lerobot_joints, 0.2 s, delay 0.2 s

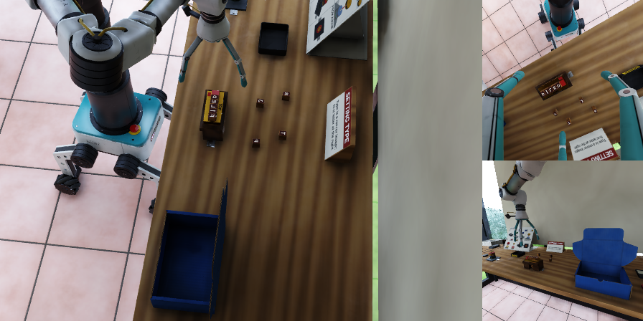R joints 99 48 -111 132 85 -76 43, 438 -142 209, 0 0 -100, 76 65 0, 175, tips 0 -96 199, 84 48 200, -83 48 200. Torso joints 475. Base. Camera 761 -1141 1568, -11 47 -87, 97 26 2
{"j1.pos": 98.6, "j2.pos": 47.7, "j3.pos": -111.0, "j4.pos": 131.6, "j5.pos": 84.6, "j6.pos": -75.6, "j7.pos": 42.8, "grip.pos": 100, "thumb_x.pos": 0.0, "thumb_y.pos": -96.4, "thumb_z.pos": 199.3, "index_x.pos": 83.6, "index_y.pos": 48.1, "index_z.pos": 199.7, "middle_x.pos": -83.5, "middle_y.pos": 48.0, "middle_z.pos": 199.6, "t1.pos": 475.4, "forward.pos": 0.0, "left.pos": 0.0, "turn_left.pos": 0.0}

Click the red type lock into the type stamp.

{"done": true}
